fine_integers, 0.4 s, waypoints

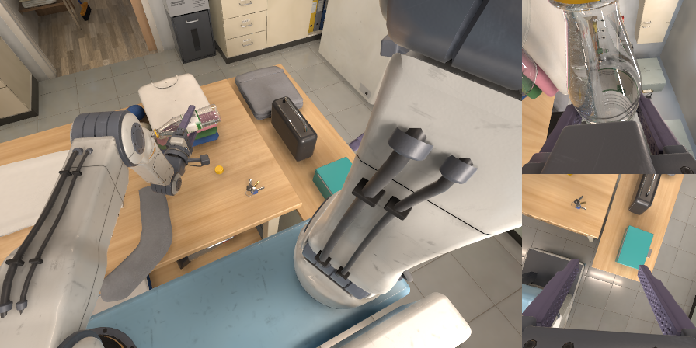R 446 -363 1286, 35 0 -94, 23 -97 8, 80. L 876 -96 1050, 82 -58 3, -1 4 100, 59. Camera 224 -30 1661, 50 -23 -83, -42 -91 0
44643,-36321,128648,30287,3697,5492,8000,87626,-9618,105032,14025,7509,7347,5893

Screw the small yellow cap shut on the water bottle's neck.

47171,-34891,126366,29571,9738,5333,8000,87661,-9569,104667,15639,7009,8059,5570
